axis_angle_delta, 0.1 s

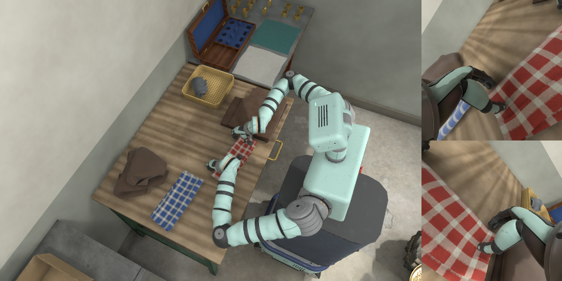R 474 -110 818, -8 1 -100, 99 -12 -8, 44, tips 13 11 104, 18 68 105, 4 67 105. L 503 99 819, -9 1 -100, -99 13 9, 44, tips 12 -11 105, 18 -67 105, 3 -68 105. Base. Camera 199 619 2148, 26 -43 -86, -89 -45 -5

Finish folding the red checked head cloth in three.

right position: 0.0 -0.1 -0.1; rotation: 0.40 -0.91 -0.11 0.1; gripper: 4.4; thumb: 0.0 -0.1 0.0; index: 0.0 0.0 0.0; middle: 0.0 0.0 0.0
left position: 0.1 0.0 -0.1; rotation: -0.16 -0.84 0.51 0.1; gripper: 4.4; thumb: 0.0 0.0 0.0; index: 0.0 0.0 0.0; middle: 0.0 0.0 0.0
base: 0.0 0.0 0.0
